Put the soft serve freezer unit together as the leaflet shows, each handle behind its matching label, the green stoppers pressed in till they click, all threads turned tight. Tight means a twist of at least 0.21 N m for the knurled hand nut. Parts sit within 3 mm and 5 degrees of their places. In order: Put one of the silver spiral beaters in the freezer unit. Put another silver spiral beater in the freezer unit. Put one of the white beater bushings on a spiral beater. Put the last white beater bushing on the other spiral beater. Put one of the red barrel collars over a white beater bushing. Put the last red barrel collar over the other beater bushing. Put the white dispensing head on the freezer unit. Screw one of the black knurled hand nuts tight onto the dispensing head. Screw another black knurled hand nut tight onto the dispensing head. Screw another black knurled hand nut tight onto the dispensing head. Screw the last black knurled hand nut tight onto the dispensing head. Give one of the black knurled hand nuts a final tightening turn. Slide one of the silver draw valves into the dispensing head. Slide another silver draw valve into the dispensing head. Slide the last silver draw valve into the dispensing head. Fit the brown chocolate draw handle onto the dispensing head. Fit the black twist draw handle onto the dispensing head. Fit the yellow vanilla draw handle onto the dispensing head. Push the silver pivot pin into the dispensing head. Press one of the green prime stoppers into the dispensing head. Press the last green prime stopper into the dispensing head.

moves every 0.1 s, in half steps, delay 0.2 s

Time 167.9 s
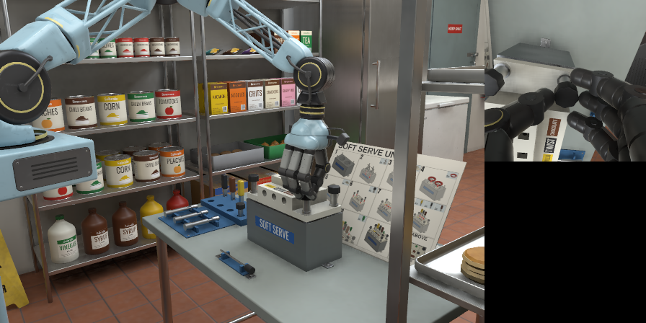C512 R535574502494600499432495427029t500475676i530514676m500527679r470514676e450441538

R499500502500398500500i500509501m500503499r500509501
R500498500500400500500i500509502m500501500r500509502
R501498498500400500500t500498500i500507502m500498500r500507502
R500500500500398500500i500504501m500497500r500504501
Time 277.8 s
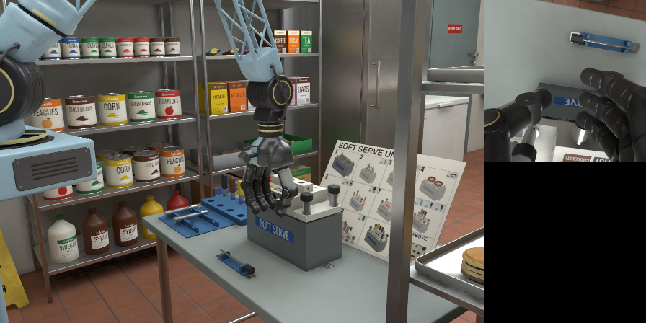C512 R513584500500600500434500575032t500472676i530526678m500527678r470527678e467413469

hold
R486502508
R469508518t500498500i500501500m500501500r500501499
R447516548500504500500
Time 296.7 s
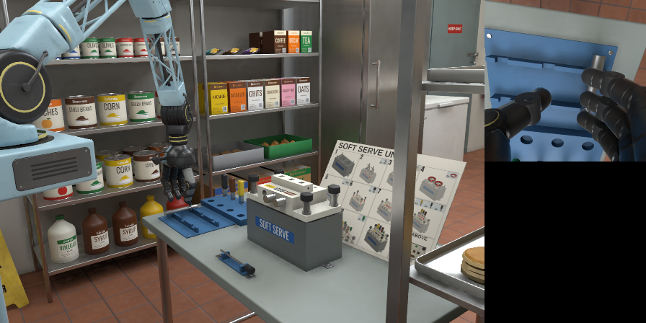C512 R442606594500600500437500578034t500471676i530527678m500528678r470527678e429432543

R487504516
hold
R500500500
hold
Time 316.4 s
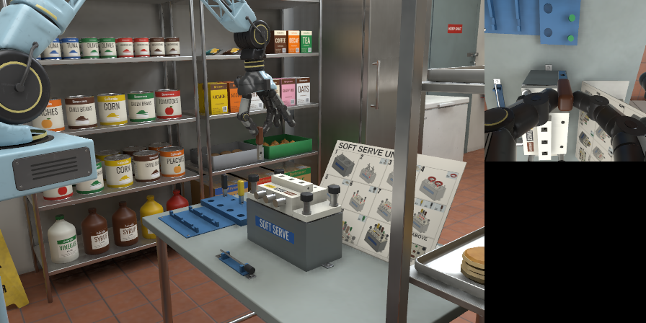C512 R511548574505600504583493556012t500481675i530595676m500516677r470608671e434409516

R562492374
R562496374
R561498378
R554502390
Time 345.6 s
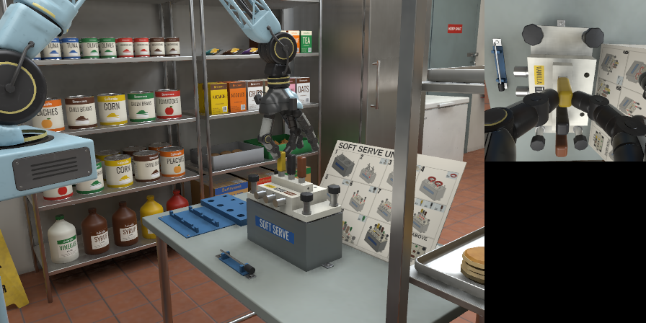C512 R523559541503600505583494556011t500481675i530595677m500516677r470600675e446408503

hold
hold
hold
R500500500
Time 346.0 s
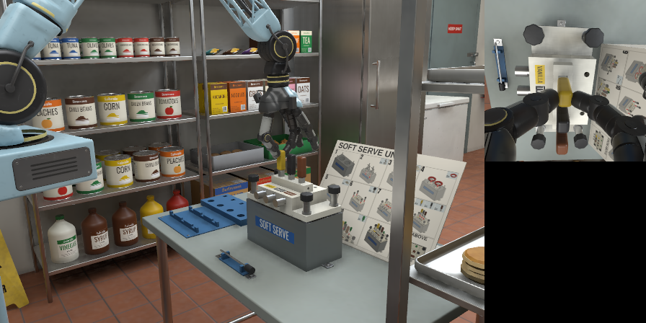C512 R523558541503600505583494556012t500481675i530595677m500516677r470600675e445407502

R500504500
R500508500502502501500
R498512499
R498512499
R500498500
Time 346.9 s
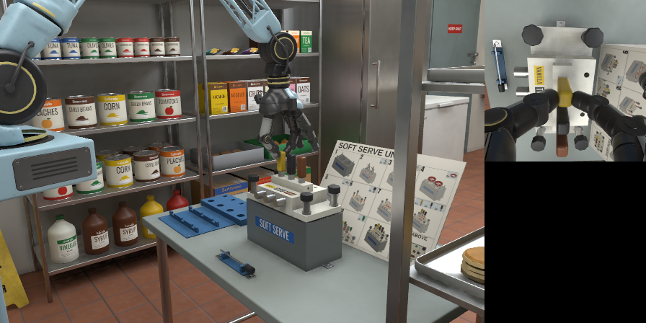C512 R523559541503600506583494555011t500481675i530595677m500516677r470600675e446408502

hold
R500496500
R500492500
hold
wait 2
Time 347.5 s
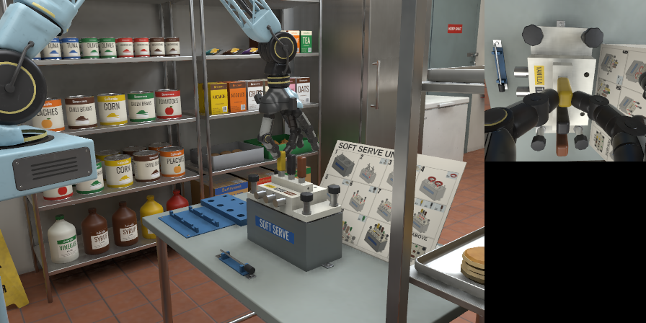C512 R523558541503600506583494555012t500481675i530595677m500516677r470600675e446407502

hold
R498504499
R498508499
R500508500
hold
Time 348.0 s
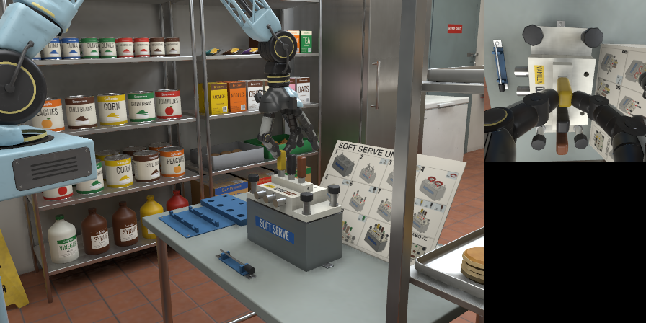C512 R523558541503600506583494555012t500481675i530595677m500516677r470600675e446407502

R500500500
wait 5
Rt500512496m500481492
R499498502t500503499m500494498
Rt500499500m500501500
hold
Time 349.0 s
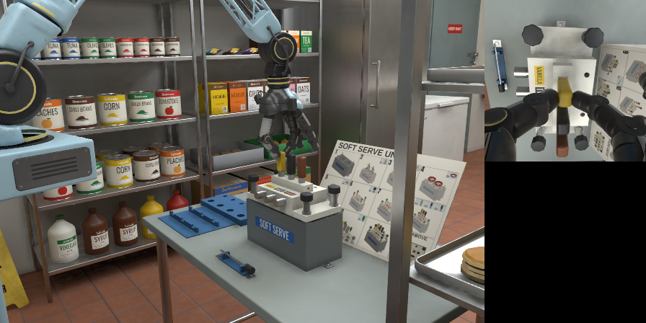C512 R523559541503600506583494555012t500481675i530595677m500516677r470600675e446408502

hold
Rt500499500m500500499
Rt500497500m500502500
Rt500493500i500511494m500507500r500509494
Rt500493500i500517491r500514491
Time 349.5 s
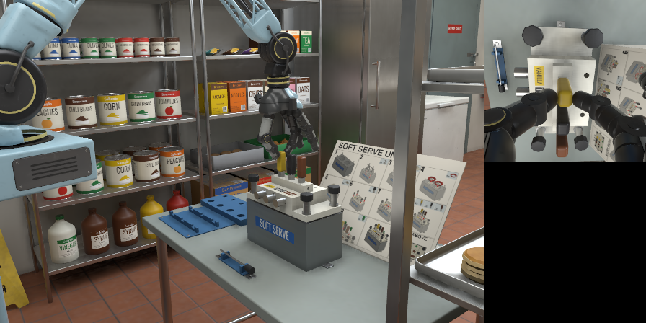C512 R523558541503600506583494555017t500479675i530595677m500519677r470600675e446408502

Rt500496500i500519489r500519487
R499496497i500516489m500502501r500515489
R499476497501504498500i500512491r500511492
R499454497501514498500t500500501i500509492r500506495
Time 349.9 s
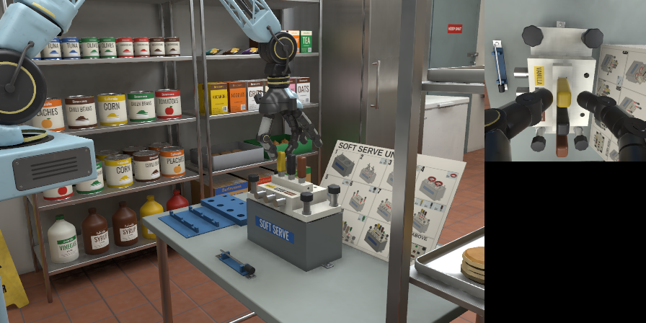C512 R523558541503600506583494555029t500473675i530613667m500525677r470616664e446408502

R494442493500544500500i500506495r500503497
R491448486499572502500r500501499
R484468470497590501500i500504496r500503497
R474490451498598499500i500502498
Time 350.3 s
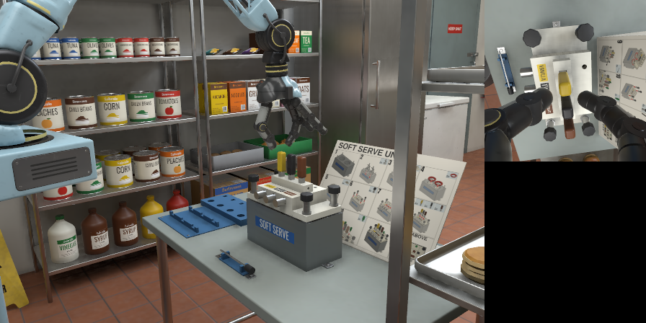C512 R522549540505600506593493537030t500472676i530622660m500526678r470622660e441404501

R466520433498602499500
R457548417497604501500i500503497
R453572406497606501500r500504496
R450580403497608501500
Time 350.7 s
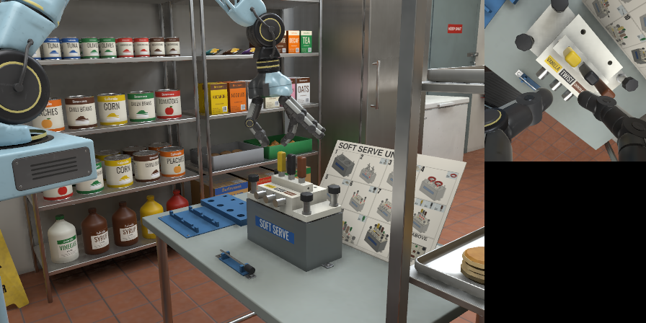C512 R517549529507600501595494468030t500473676i530622659m500526678r470622659e431401505

R451580406497608501500
R457582412497608501500e518540552
R464588426497608501500e529552557
R469594436497608501500e545564556
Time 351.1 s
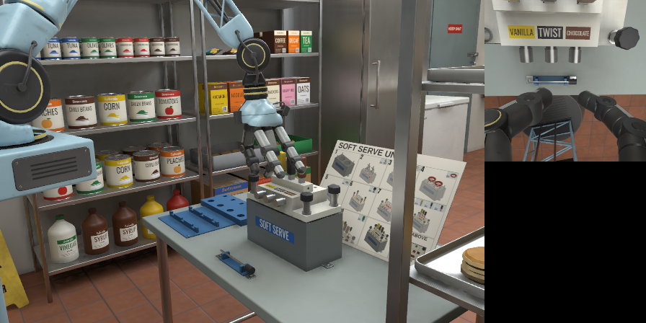C512 R506565509504600495545494411030t500473676i530622659m500526678r470622659e431405512

R475602447499608502500e559576553
R482612459500608500500e569586548
R486614471500602500500
R490606481500588500500
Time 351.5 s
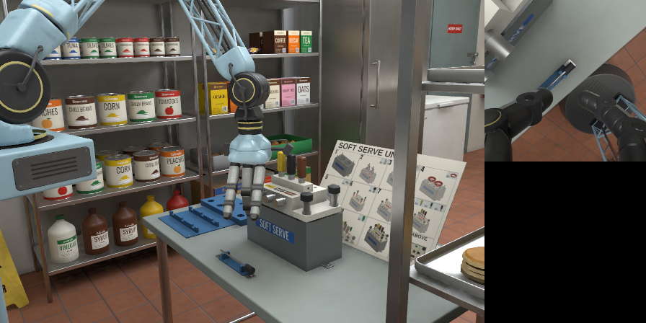C512 R500585497498600494469493405030t500473676i530622659m500526678r470622659e440417523

R495584490500568500500
R500558496500544500500i500504496
R500532500502524501500
hold
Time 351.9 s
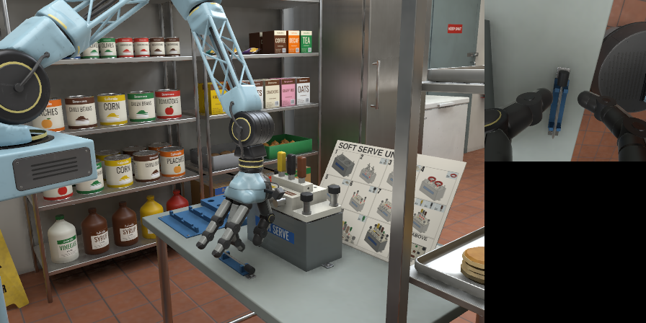C512 R498606493495600495422493438030t500473676i530622659m500526678r470622659e453435530

R500502500
hold
hold
R501516498
R500534500
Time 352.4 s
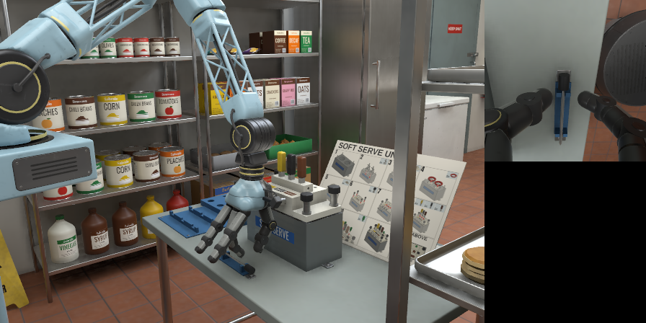C512 R498608493494600496418493443030t500473676i530622659m500526678r470622659e456438530

R498548499
R499550502499500497500t500503500i500503498m500498500r500503497
R500542500t500506500m500494500
R498530499m500491500
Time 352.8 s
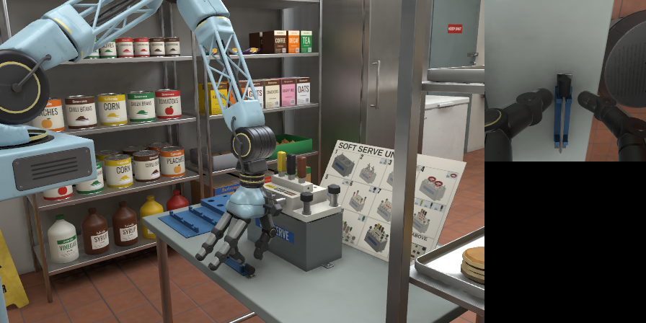C512 R498614493494600496418493443030t500473676i530622659m500526678r470622659e460442530

R498514499t500506500m500494500r500503497
Rt500506500m500494500
R500500500t500503500m500499500
Rt500506497i500497502m500488495r500502498
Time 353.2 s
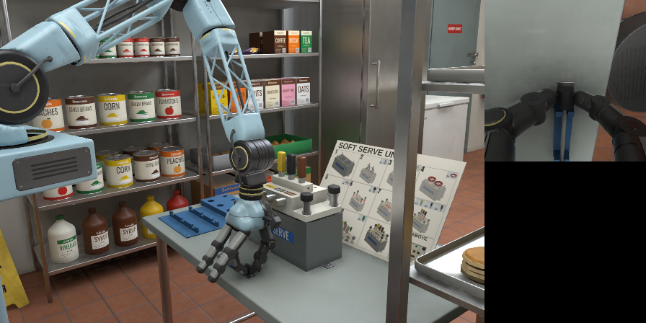C512 R498621493495600496418493443017t500478676i530624657m500519678r470621660e464447529

Rt500513494i500493506m500478490r500499501
Rt500518492i500492506m500471486r500495504
Ri500492506r500493505
Rt500518492i500492506m500472486r500492506
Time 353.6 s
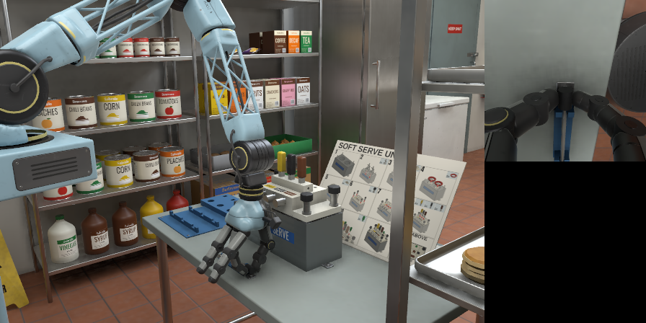C512 R498621493495600496418493443012t500481676i530622659m500517678r470619662e464447529

R500496500i500492505r500492505
R500476500i500492505r500492505
R500452500i500492505r500493504
R503418499502500501500i500492504r500493504e449444504
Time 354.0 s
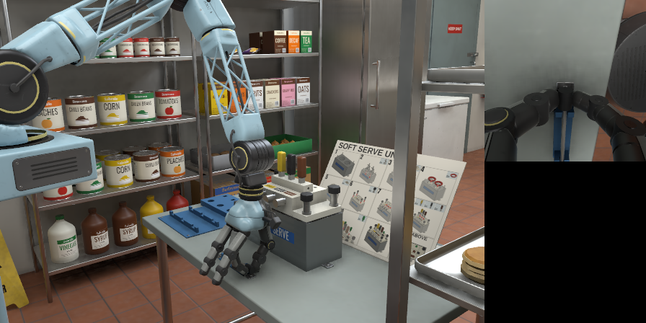C512 R498621493495600496418493443011t500482675i530612667m500516678r470611668e464447529

R506394500i500492504r500493504
R511378500i500493504r500494503
R518372498
R529374496i500496503r500497501
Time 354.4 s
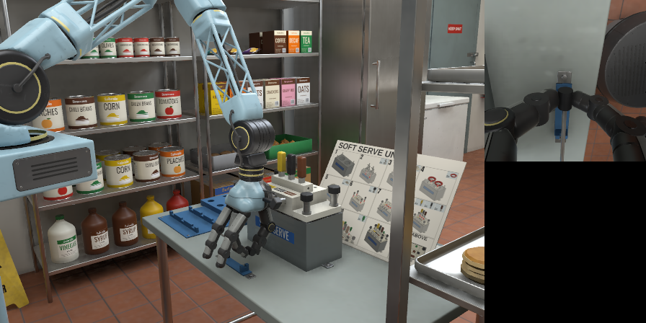C512 R499606493495600497418494443011t500482675i530601672m500516678r470602673e455436529

R541378494501500503500i500496502r500497501
R560388494
R581404491
R605434489499500502500
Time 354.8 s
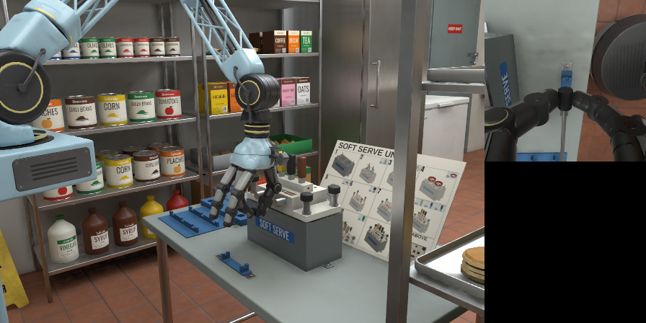C512 R504580493495600497418495443011t500482675i530596676m500516678r470597675e441421526

R621464487
R631490484e580558499
R632506485502500501500e588568494
R629518488
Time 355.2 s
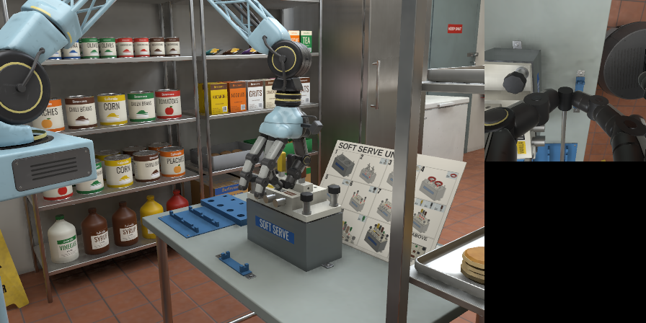C512 R524565490494600497418494443011t500482675i530594676m500516677r470596676e445422524

R623528488
R601538490
R574546492503500499500
R543542495
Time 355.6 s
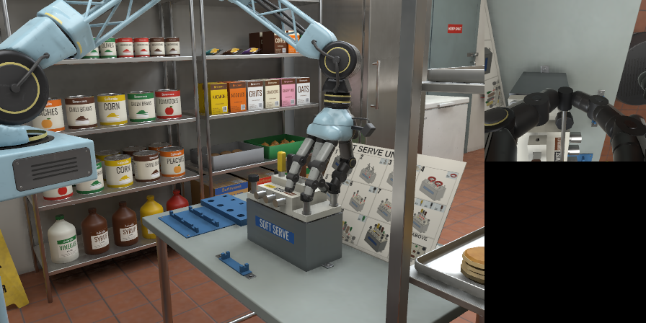C512 R550568488492600498418493443011t500482675i530594676m500516677r470596676e462437522

R520534497
R506518500
hold
hold
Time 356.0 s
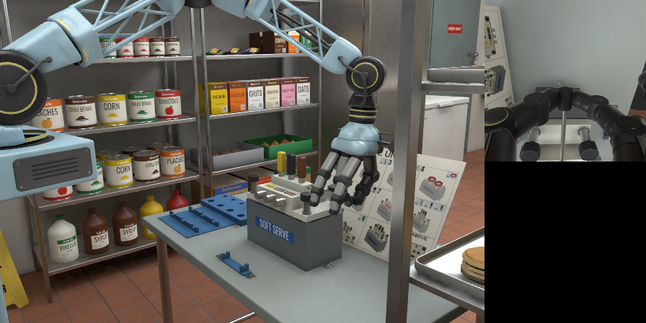C512 R560576486492600499418493443011t500482675i530594676m500516677r470596676e472446519

hold
R499500502
R496500505
R493500506502502501500
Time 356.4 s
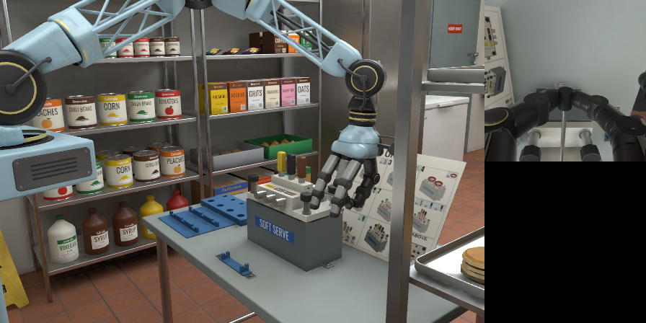C512 R560577486493600499418493443011t500482675i530594676m500516677r470596676e472447519

R492500510
R495502509
R494502510502500501500
R494502510
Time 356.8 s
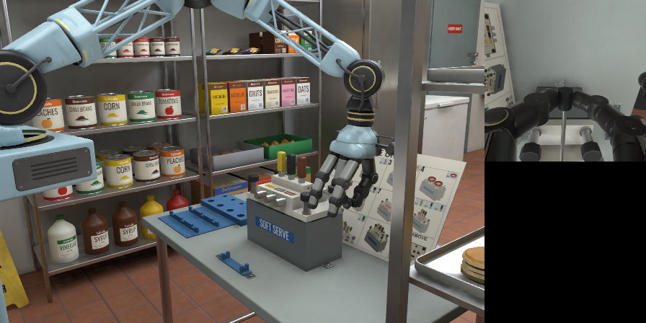C512 R559577487493600500418494444011t500482675i530594676m500516677r470596676e472446519

R492500510
R492500510
R500500500
hold
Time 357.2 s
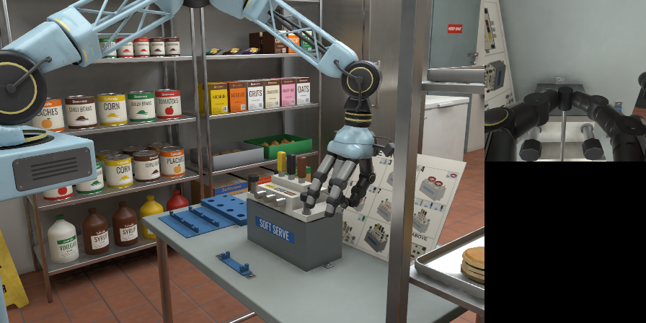C512 R558578489493600500418494444011t500482675i530594676m500516677r470596676e471446520

hold
hold
hold
hold
